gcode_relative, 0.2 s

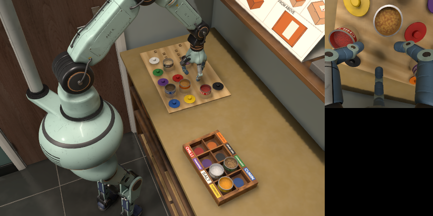R 494 -200 93, -1 0 -100, 62 78 -1, 62, tips 0 -39 146, 34 20 147, -33 19 146. Base. Camera -447 -759 1090, 51 42 -75, 60 -80 -4

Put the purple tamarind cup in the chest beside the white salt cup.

G91 G1 X31.5 Y36.7 Z0.2 A-0.1 B0.0 C0.5 S62.2
